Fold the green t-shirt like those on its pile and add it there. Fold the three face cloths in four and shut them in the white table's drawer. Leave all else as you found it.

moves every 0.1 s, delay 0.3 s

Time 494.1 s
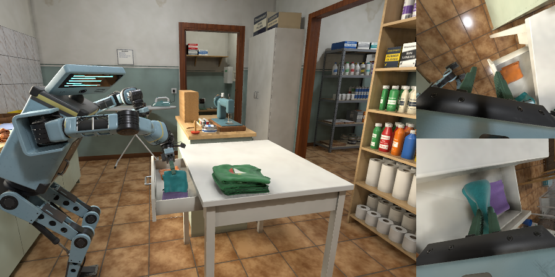C515 R458627538527578444511439421011e414552505 L395586637517599504591486461040e334542691

R496502510499497502500
R497502508e498499508
R498501506500498501500
R499500504
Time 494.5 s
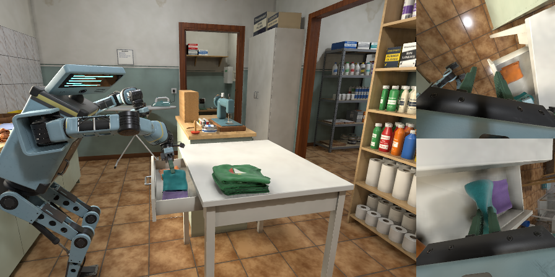C515 R457628543527578444517439423011e413554509 L395586637517599504591486461040e334542691

hold
hold
hold
hold
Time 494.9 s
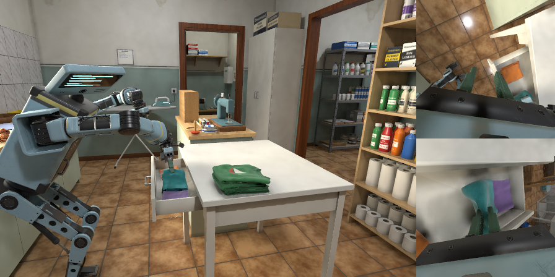C515 R456628544528578444518439423011e413553511 L395586637517599504591486461040e334542691

hold
R500500502
R499501505
R498502508
R497503510
R497504511499500500500
R497504510
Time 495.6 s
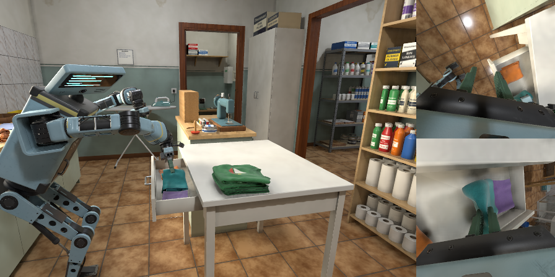C515 R456629546528578444518439423011e412554513 L395586637517599504591486461040e334542691

R497504510500500500500
R498505509
R498506509501500500500
R498506509
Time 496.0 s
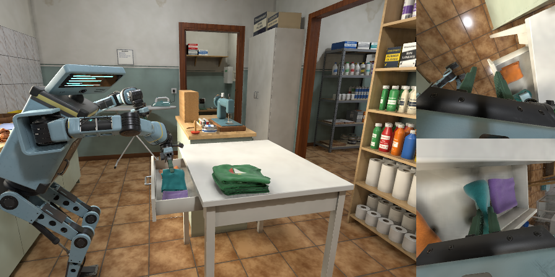C515 R454630551527578444518438423011e411556517 L395586637517599504591486461040e334542691

R498507509
R498508509501500500500
R498508508
R499508507
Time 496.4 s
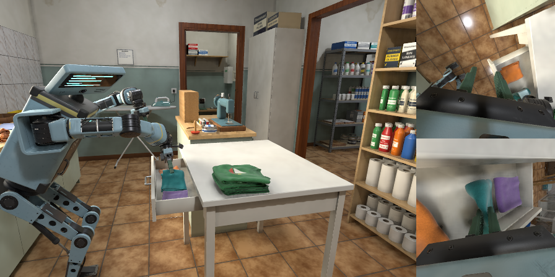C515 R453633555527578444518439423011e410559521 L395586637517599504591486461040e334542691

R498508507501499500500
R498509507
R499509507501500501500
R499509506
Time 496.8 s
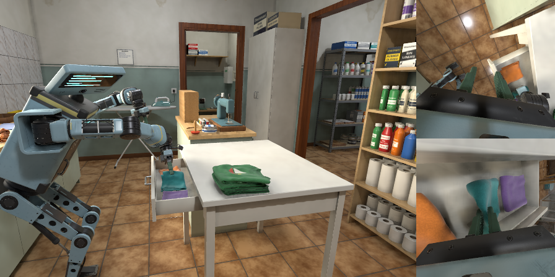C515 R453637558527579445518440422011e409562524 L395586637517599504591486461040e334542691

R498508505501500500500
R499506503
hold
hold
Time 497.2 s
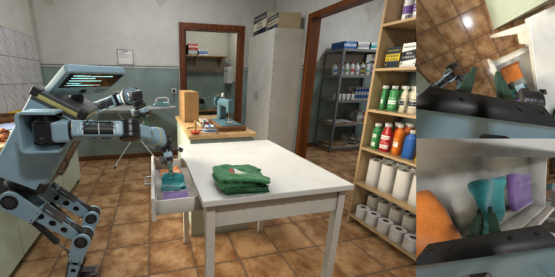C515 R452641561527580446518441421011e408566527 L395586637517599504591486461040e334542691

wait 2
R500500501500500500530
R499500502e499498504
R499500503e498498504
R500500503e498499503
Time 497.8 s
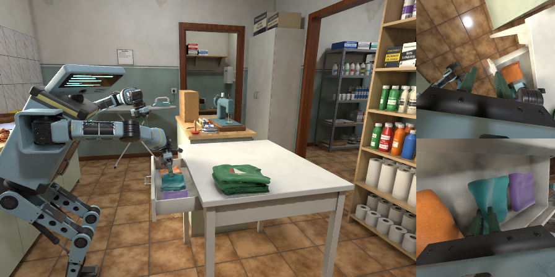C515 R452642561527580446518441421013e407566527 L395586637517599504591486461040e334542691

R500500502
R499500502
R499499502
R500499502
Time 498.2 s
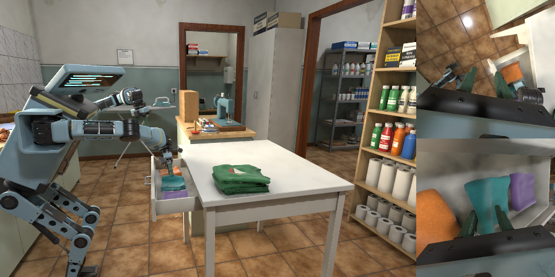C515 R452642562527580446518441421042e407566529 L395586637516599504591486461040e334542691

hold
hold
hold
R499499503
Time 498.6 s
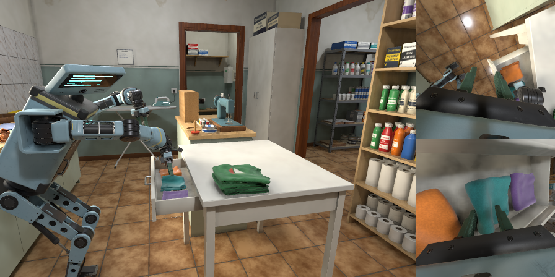C515 R452641563527580446518441421042e406566529 L395586637517599504591486461040e334542691

R497498507500500501500
R497497511
R497496512
R497494512
R497491512501499500500
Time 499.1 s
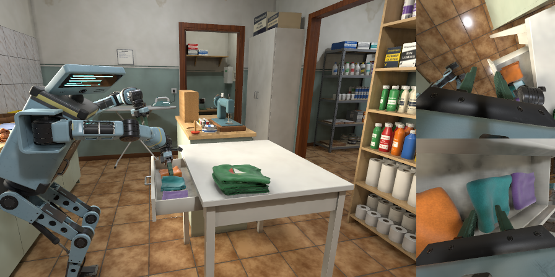C515 R451640566526580446519441421041e405566532 L395586637517599504591486461040e334542691

R497489511502499500500
R497488509502500500500
R498488507503500501500
R498486507503500501500
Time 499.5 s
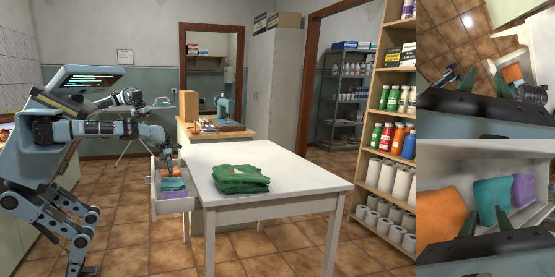C515 R449637571526581448519442421041e404565535 L395586637517599504591486461040e334542691

R499486505503500501500
R499486503503500501500
R499485502505500501500
R499486501506501501500e506485489
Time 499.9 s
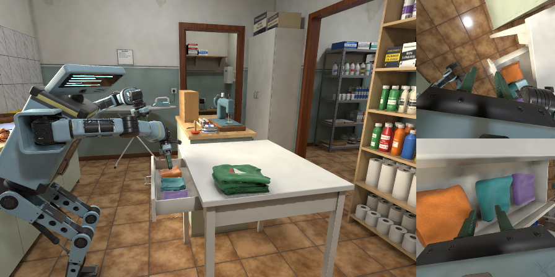C515 R449631574525584451520446418041e404562534 L395586637517599504591486461040e334542691

R499486501507500502500
R499486501507500502500
R499486501507500502500
R499486502507500502500
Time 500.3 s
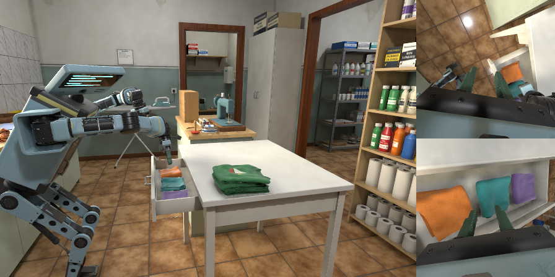C515 R448625575524588459521454414041e407555529 L395586637517599504591486461040e334542691

R499486501506500502500
R499486501506500501500
R500488501505500501500
R500491500504500501500
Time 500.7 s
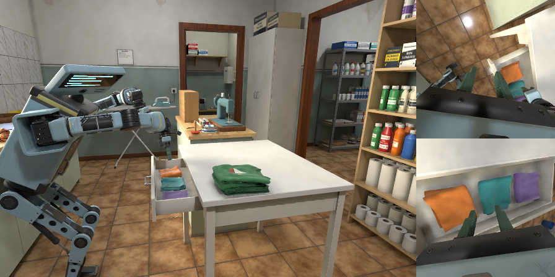C515 R448618575521592468522464410041e409551523 L395586637517599504591486461040e334542691

hold
R500499500
hold
hold
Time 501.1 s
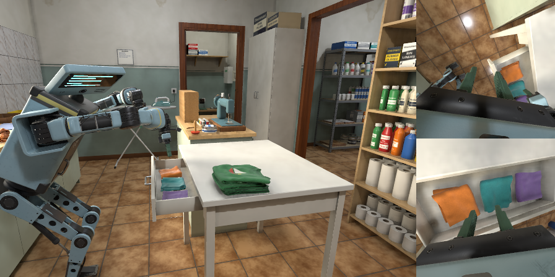C515 R448614576521594474522469408041e410549519 L395586637517599504591486461040e334542691

R497499498500497500493
R494497496500493499500
R490496493500489498500e503488484
R487495490500486498500
R486496489499484498500
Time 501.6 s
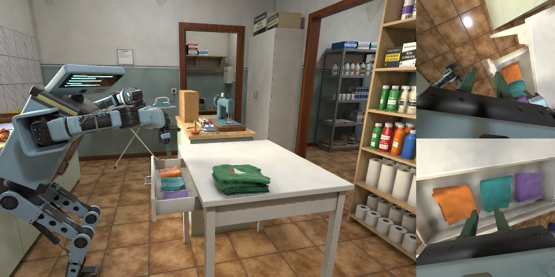C515 R446614575523594475527469409034e411548517 L395586637517599504591486461040e334542691

R486498490499484498500
R485498490499485498500
R485498490499485498500
R486498489499485497500
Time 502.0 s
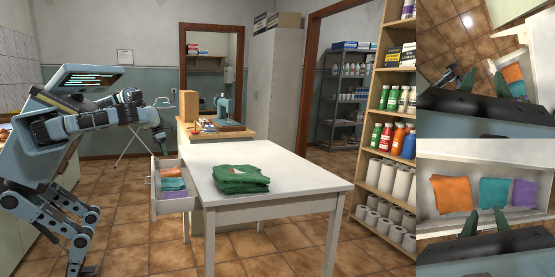C515 R440612571531593480546467418034e412543508 L395586637516599504591486461040e334541691

R486500489499485497500e499490483
R486501489499485496500
R486500489498486493500
R486501488498487492500
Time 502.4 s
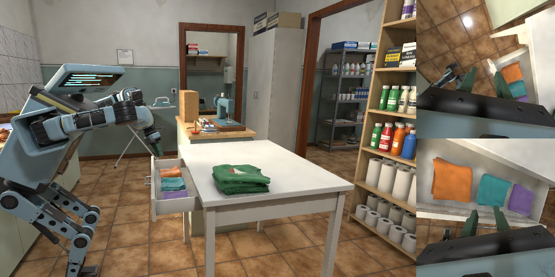C515 R434612566539591487562463431034e412539499 L395586637517599504591486461040e334542691

R485504488497487492500
R485505488497487492500
R485505488498487492500
R486506488498487492500
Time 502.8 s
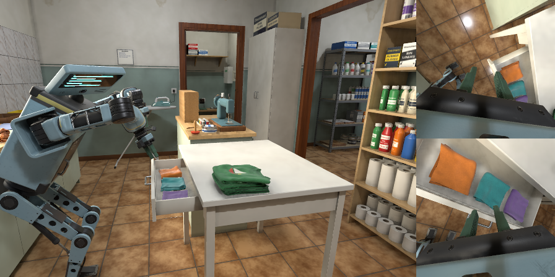C515 R427612561552585494571454447034e412537494 L395586637517599504591486461040e334542691

R486507488497487492500
R487508489497486492500e499498499
R487508490497486492500e500499499
R488508490496488491500
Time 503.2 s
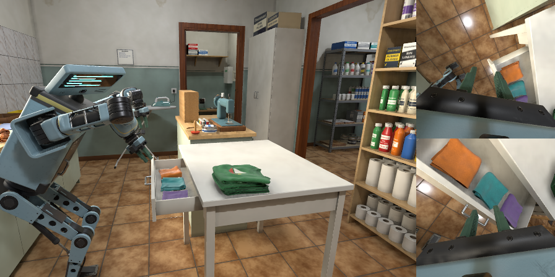C515 R421615556563578503573443463034e412536491 L395586637517599504591486461040e334542691

R488509490495489491500
R489510491494490490500
R489512491494490490500
R490515491494490490500
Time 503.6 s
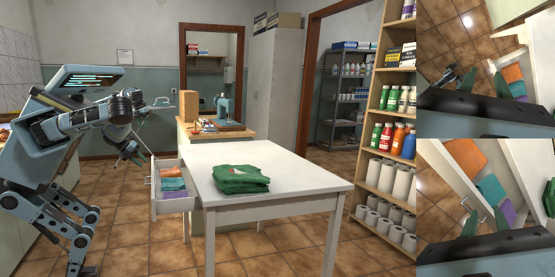C515 R415619551571569511570431482034e412537492 L395586637517599504591486461040e334542691

R492517492493490489500
R496521493493491489500e502520528
R499525494494493489500e500525528
R500525496496495491500e500530520
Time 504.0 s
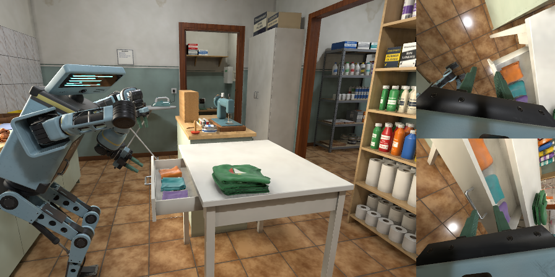C515 R411625548579558517559419499034e413544500 L395586637517599504591486461040e334542691

R500522497497497493500e501534506
R501513498498499496500e501523498
R501504499
hold
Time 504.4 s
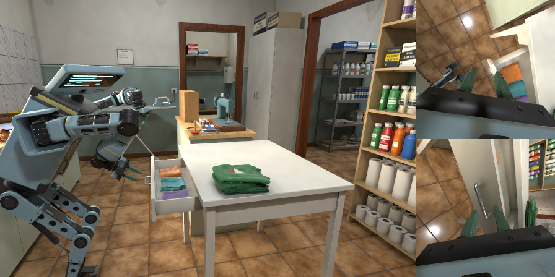C515 R411636546585548520547412510034e413556509 L395586637517599504591486461040e334542691

hold
R502501501
R506503501
R509505502
R512506503e502503490
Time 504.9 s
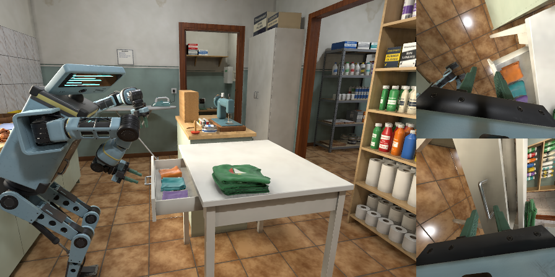C515 R411637546586547520546412511034e413558508 L395586637517599504591486461040e334542691

R512507504500499500500e502508486
R512507503e502510483
R510505503e501509485
R507504502e501506489
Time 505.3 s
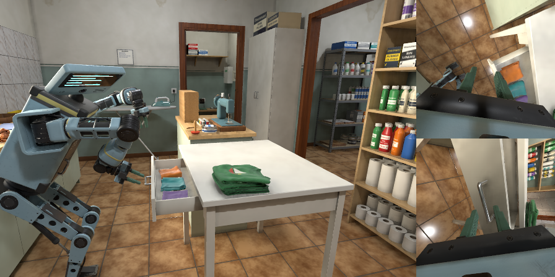C515 R415639547586547519546412510034e414560504 L395586637517599504591486461040e334542691

hold
R501500500
hold
R500500500
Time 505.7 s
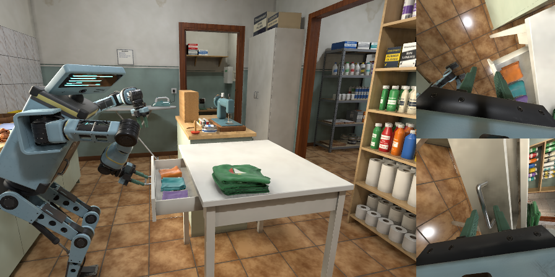C515 R419641548586547520546412511034e414563500 L395586637517599504591486461040e334542691

R500500500500500500465
hold
hold
hold
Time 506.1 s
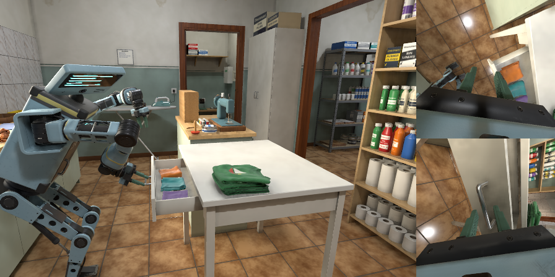C515 R419641548586547520546412511034e414563499 L395586637517599504591486461040e334542691

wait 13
R501499500
hold
hold
R503499501
R506499502
R511499503
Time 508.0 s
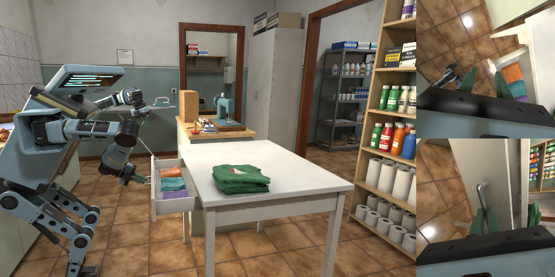C515 R419641548586547520546412511010e414563499 L395586637517599504591486461040e334542691

R515499504
R518499504
R518499504
R518499504
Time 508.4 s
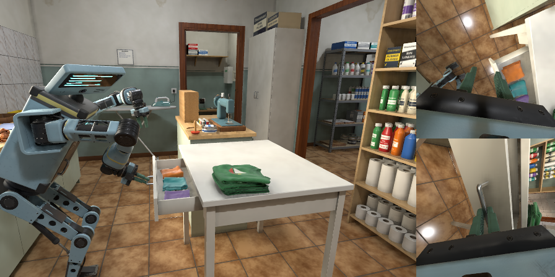C515 R423641549586548520546412511010e415561498 L395586637517599504591486461040e334542691

R517499504
R518499505501500499500
R518499505
R517499504
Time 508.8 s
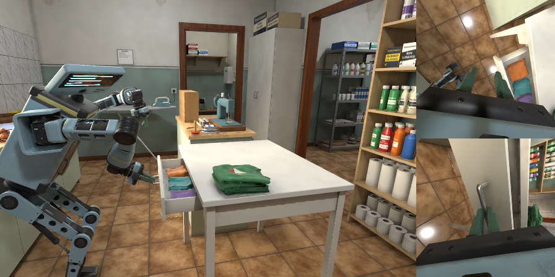C515 R431641550586548520546412511010e415559496 L395586637517599504591486461040e334542691

R517500504
R518500505
R517500505
R517500505
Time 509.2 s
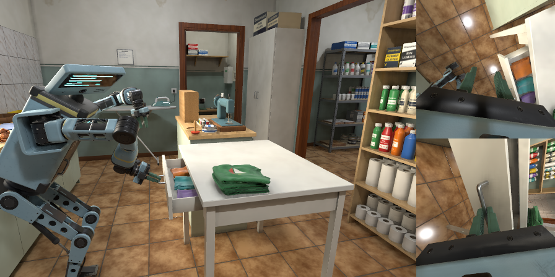C515 R439641552586547520546412511010e415558495 L395586637517599504591486461040e334542691

R517500505
R518500505
R518500505
R517500505
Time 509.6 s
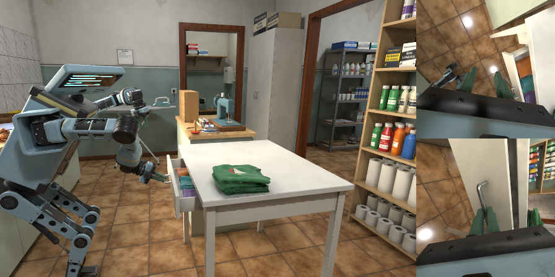C515 R447641554586547520546412511010e415557494 L395586637517599504591486461040e334542691

R517500505
R517500505
R517500505
R517500505
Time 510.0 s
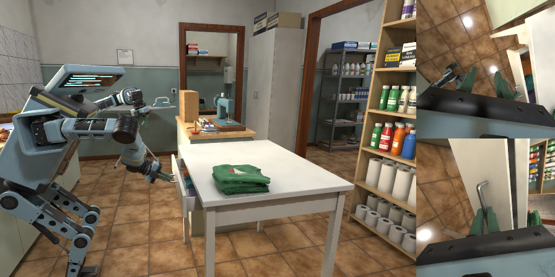C515 R454641555586547520546412511010e415557494 L395586637517599504591486461040e334542691

R518500505
R518500505
R517500505
R515500505
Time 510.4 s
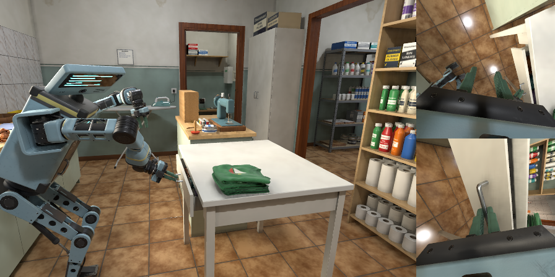C515 R462641557586547520546412511010e415558494 L395586637517599504591486461040e334542691

R512500504
R507500503
hold
hold
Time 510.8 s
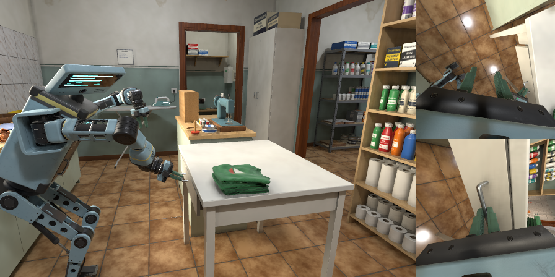C515 R469641559586547520546412511010e415559495 L395586637517599504591486461040e334542691

hold
R501500502
hold
R502500502e500507496
R503500502e500510494
R503500503501500499500e500509495
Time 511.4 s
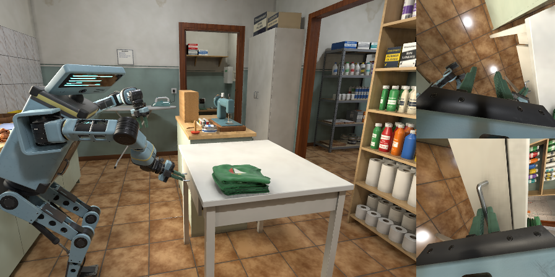C515 R470641559586547520546412511010e415559496 L395586637517599504591486461040e334542691

R503500503e500508497
R502500503e500507497
R502500503e499507494
R502500503e499508495
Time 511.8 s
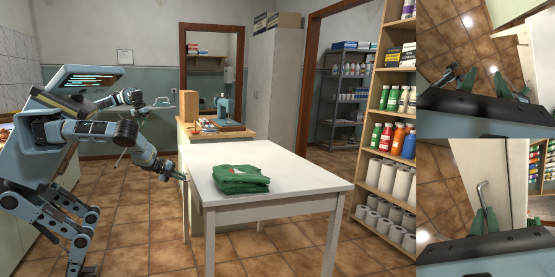C515 R471641559586546520545411511010e415562493 L395586637516599504591486461040e334542691

R503500503e499507495
R502500503e500507497
R502500503e499507495
R502500503e499508496
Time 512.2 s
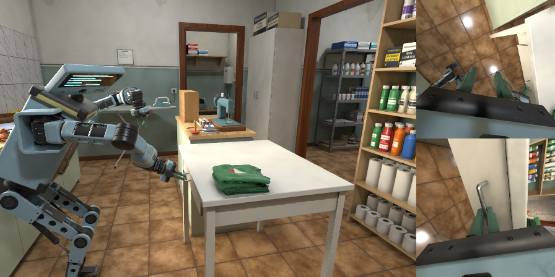C515 R472641559586546520545411511010e414565491 L395586637517599504591486461040e334542691

R502499504e499507497
R502499504e499507497
R502499504e499507497
R502499504e499506497
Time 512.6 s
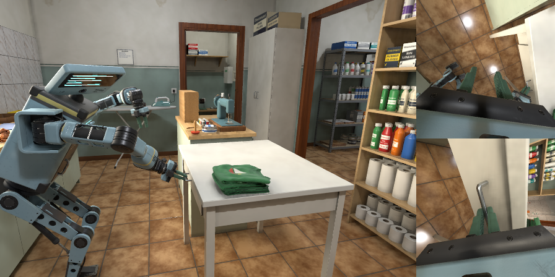C515 R473641559586546520545411511010e414568489 L395586637517599504591486461040e334542691

R502499504e500503500
R502499504
R502499504
R502499504
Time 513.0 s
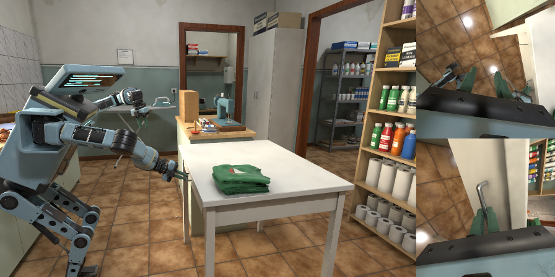C515 R474641560586547520545412511010e414570488 L395586637517599504591486461040e334542691

R504499504
R505499504
R500500501500500500500
R500500502
hold
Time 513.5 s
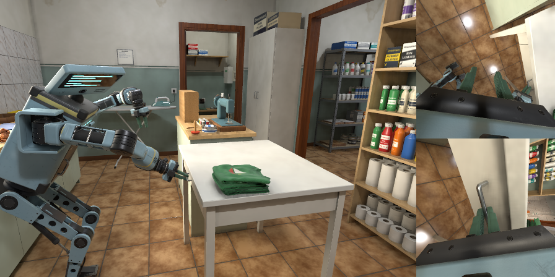C515 R475641560586547520545412511010e414570488 L395586636517599504591486461040e334542691

hold
hold
hold
R500500500
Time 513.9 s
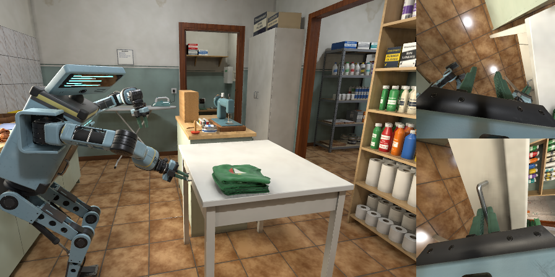C515 R475641560586547519546412511010e414570488 L395586637517599504591486461040e334542691

hold
hold
hold
R500500501500500500524
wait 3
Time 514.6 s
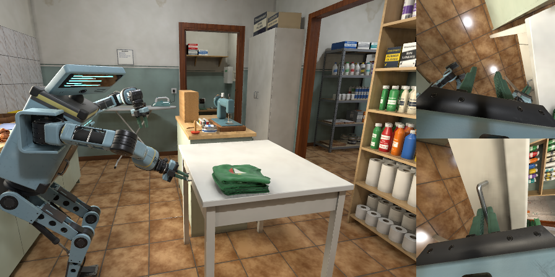C515 R475641560586547519546412511012e414570488 L395586637517599504591486461040e334542691

hold
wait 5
R500501499501500500500
hold
R500500500
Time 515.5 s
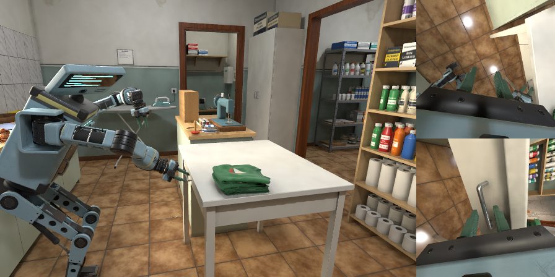C515 R475641560586547519546412511034e414570488 L395586637517599504591486461040e334542691

hold
hold
R496498501
R492495501
R489493499
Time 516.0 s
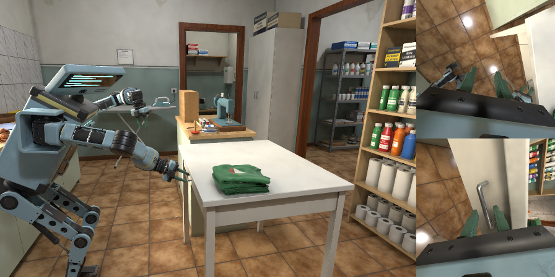C515 R475641560586547520546412510034e414571488 L395586637517599504591486461040e334542691

R487493497
R486492496
R487492496
R489494497
